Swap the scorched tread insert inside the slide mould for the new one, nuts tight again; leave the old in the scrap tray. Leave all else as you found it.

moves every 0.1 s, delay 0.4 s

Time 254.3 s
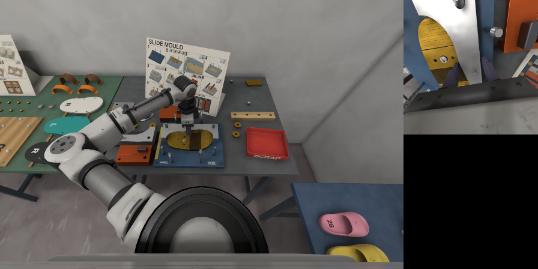C555 R487647355500600500495500600042e424586290 E500554

hold
hold
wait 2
R500492500
R501482500
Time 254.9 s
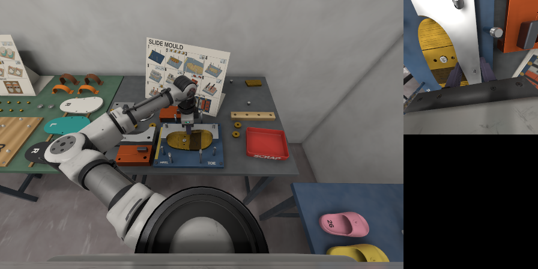C555 R487647355500600500495500600040e424586290 E500554

R501466500
R500454499
R499443500e499472502
R497442500
R488453500
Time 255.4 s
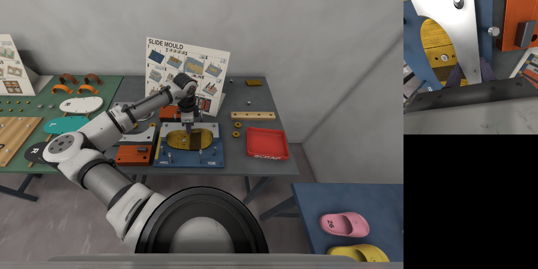C555 R488641355500600500495500600040e424584290 E500554

R476470499e493485488
R460488499e487492477
R448501498e484501470
R441508497e485507469
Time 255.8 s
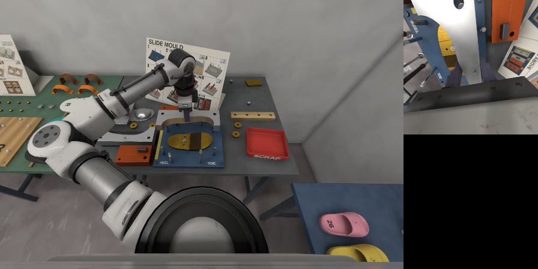C555 R486620355500600500495500600040e423574290 E500554

R441509497e487506471
R441509498e490505473
R441508498e492505477
R440508498e493504478
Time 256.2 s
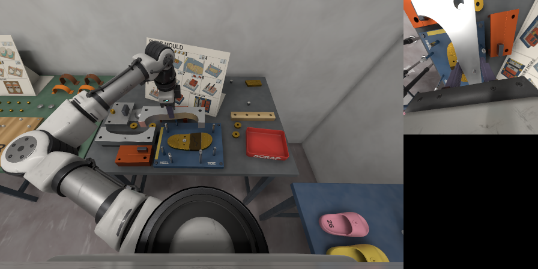C555 R466620355500600500495500600040e417574279 E500554

R441509497e495504483
R443509497e496501486
R447508498e498503492
R458512498e499506496
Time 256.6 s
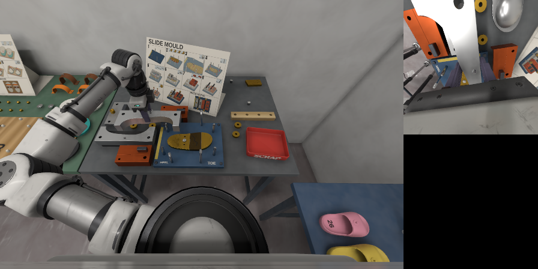C555 R441625355501600500495500600040e414577268 E500554

R473517499e500507499
R488519499499500501500e500507499
R496514500e501507502
R501510500e501507501
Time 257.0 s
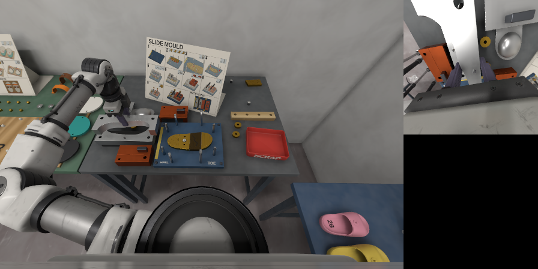C555 R420631354501600501495500600040e412580263 E500554

R501510500500500500513e501504500
R501507499e500501500
hold
hold
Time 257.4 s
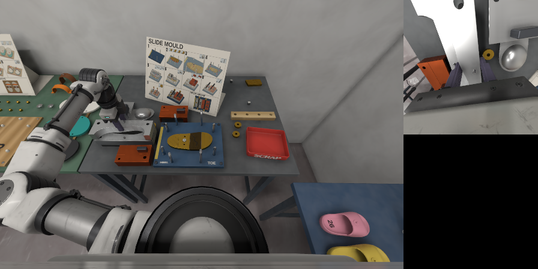C555 R416639354500600500495500600040e413583263 E500554

hold
hold
hold
hold
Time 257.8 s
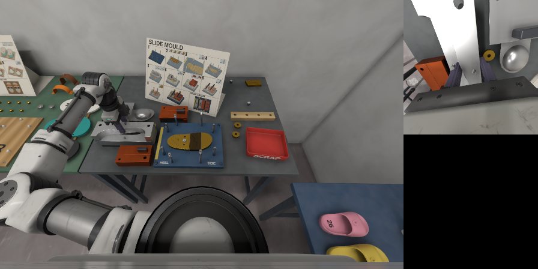C555 R416640354500600500495500600053e413583263 E500554

R500490500
R502480500500500500540
R509472499500500500540
R519473497500500499540
R534482494500500500540e499491498
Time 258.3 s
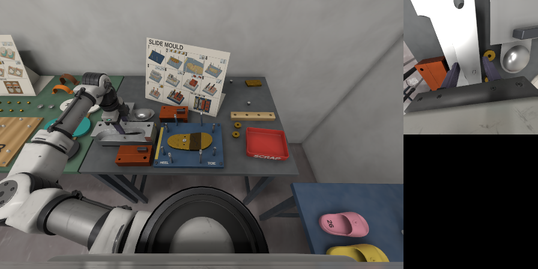C555 R416639354500600500495500600053e413583263 E500554

R548494491500500500540e499495498
R557502491500500500540e500500501
R560504490500500499528
R561504490
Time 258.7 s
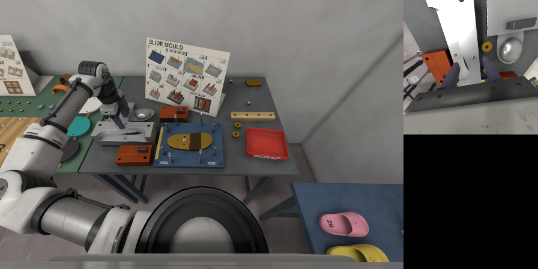C555 R424629353500600500495500600068e412579263 E500554

R561505490
R561505490e506503519
R561505490e507501522
R560504490e510502527
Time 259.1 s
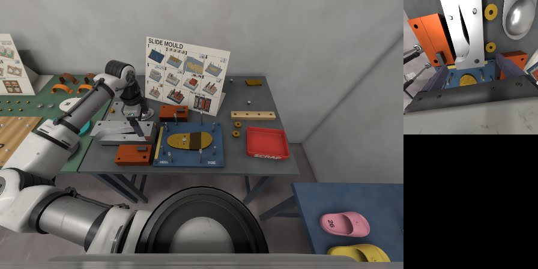C555 R448629348500600500495500600110e413579265 E500554

R558505490e511505528
R551504491e512504527
R543504493e511504524
R530508495e509503518
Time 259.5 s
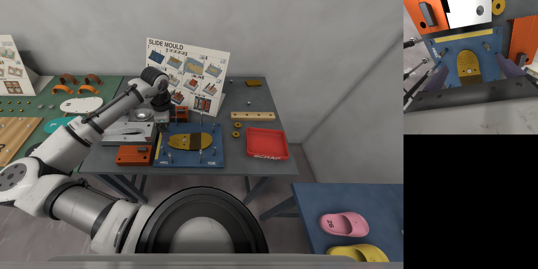C555 R473632344500600500495500600110e416581274 E500554

R518512497e505505510
R507512499e502507503
R502510499
R500506500
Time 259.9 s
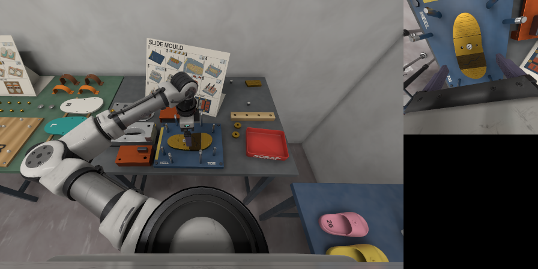C555 R491634340500600500495500600110e420583284 E500554

R500504500
hold
hold
hold
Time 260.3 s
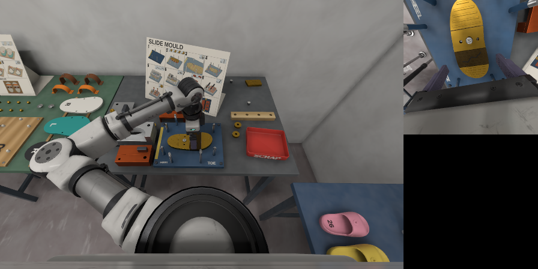C555 R493638340500600500495500600110e421585285 E500554

R499508501
R499516501
R500522501
R500522500
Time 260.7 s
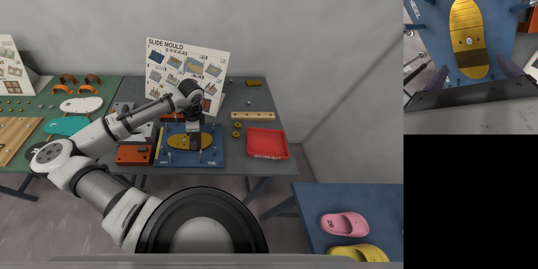C555 R493639340500600500495500600110e421585284 E500554

R500518500
R500512500
R500506500
hold
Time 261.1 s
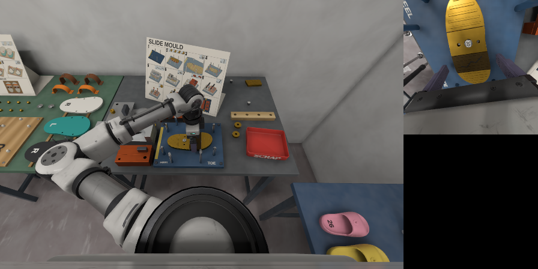C555 R493647340500600500495500600110e421589284 E500554

hold
R500500500500500500460
R500500500500500500460
R500500500500500500460
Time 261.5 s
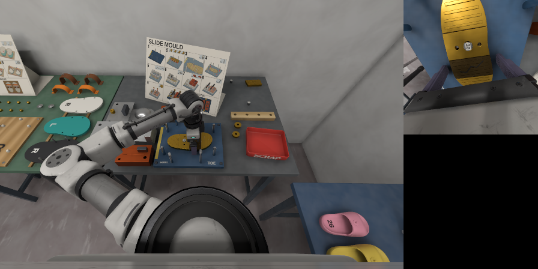C555 R493650340500600500495500600110e422591284 E500554

hold
R500500500500500500460
R500500500500500500460
R500500500500500500490
R500500500500500500490
R500500500500500500490
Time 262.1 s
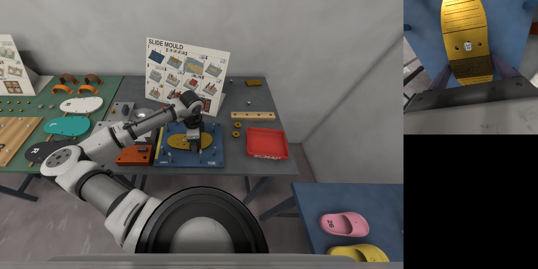C555 R493650340500600500495500600088e422591284 E500554

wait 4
R500493500
R500484500
R502472500500499500500e499483504
R506463500500497500500
R516461500500492500500
R528467500500486500500
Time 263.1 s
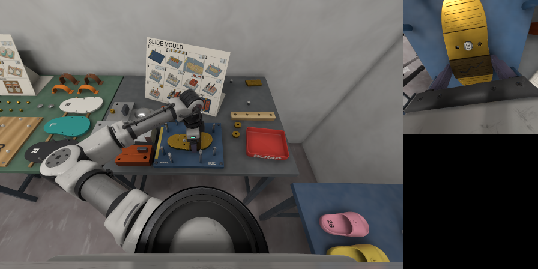C555 R493647340500600500495500600088e421590284 E500554

R543480500500479500500
R555492500500474499500e529495541
R561500500500471499500
R561502500501470500500
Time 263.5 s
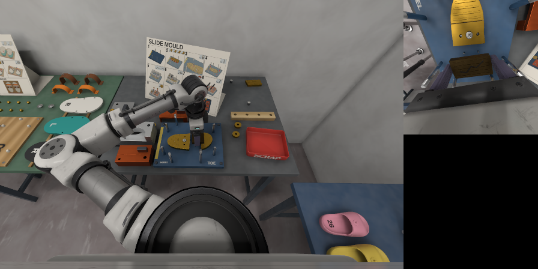C555 R499633340500600500484500599088e424583290 E500554

R562502500501470500500
R562502500500470499500e548502538
R562502500500470499500e549501534
R561502499501470499500e551501530
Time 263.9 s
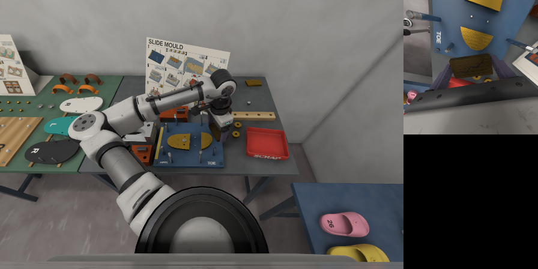C555 R523632339500600500447500585088e438582308 E500554

R559502499501470499500e553501526
R556502500500472499500e551502521
R549501500500476499500e544502515
R540502500501481499500e535502510
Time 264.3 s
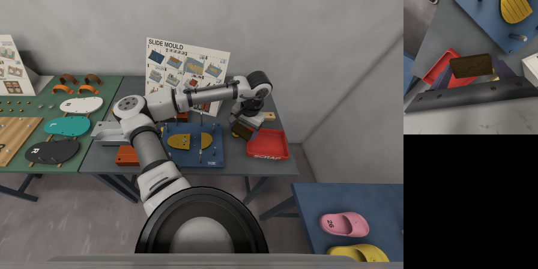C555 R549633339500600500416500554088e460583322 E500554

R526506500501487499500e525502506
R515511500500492499500
R506510500500496500500
R501508500
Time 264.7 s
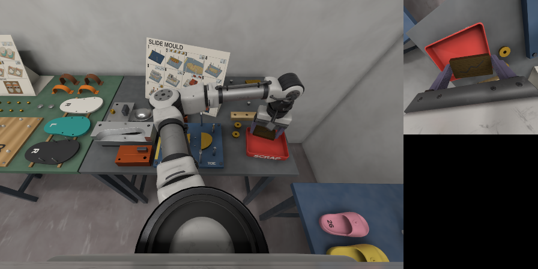C555 R569635338500600500402500522088e479584329 E500554

R500505500
R500503500
hold
hold
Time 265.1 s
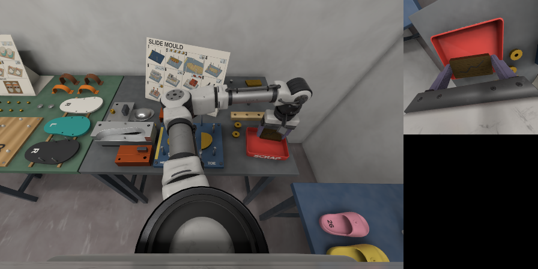C555 R573639338500600500401500515088e483586330 E500554

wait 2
R499506500
R499515500
R499522500
R500523500
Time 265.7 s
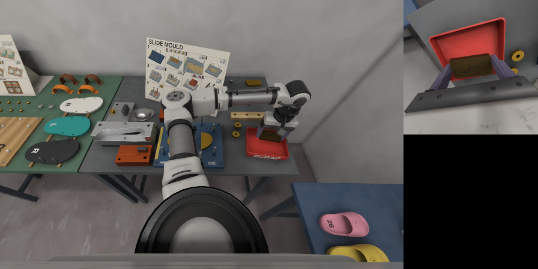C555 R573640338500600500401500515088e483587330 E500554

R500519499e498509498
R500514499e499504499
R500509500e499504499
R500508500500500500515e499504499
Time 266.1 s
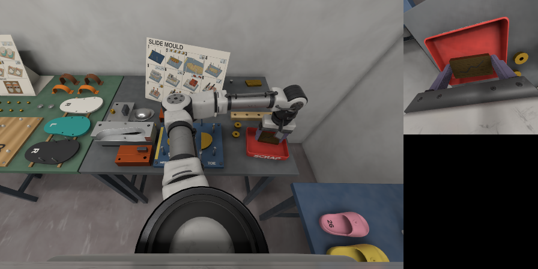C555 R573647338500600500401500515088e483591329 E500554

Re499500500
hold
R500500500
hold
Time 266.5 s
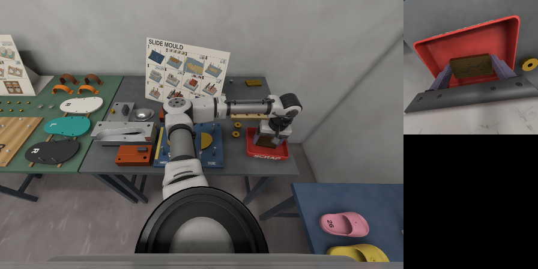C555 R573654338500600500401500515088e483594328 E500554

hold
hold
R500488500
R500476501
R500465502
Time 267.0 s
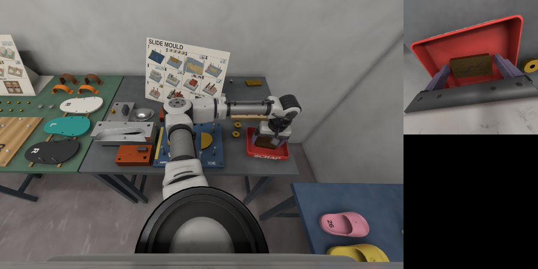C555 R573654338500600500401500515103e483593328 E500554

R499464505500499500507
R498473517500498500500e499485502
R497488533500496500500e502488502
R495498550500493500500e505493502
